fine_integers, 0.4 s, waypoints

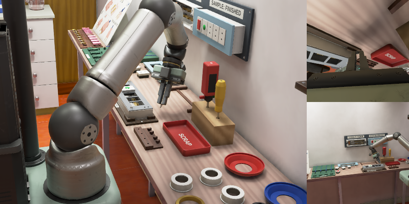R 390 361 59, -35 -37 -86, 71 -70 1, 8. Base. Camera -52 -848 619, 29 87 -40, 95 -31 3
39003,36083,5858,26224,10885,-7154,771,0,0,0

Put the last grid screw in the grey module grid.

36646,35498,7581,30070,7511,-1992,19,3,11,1
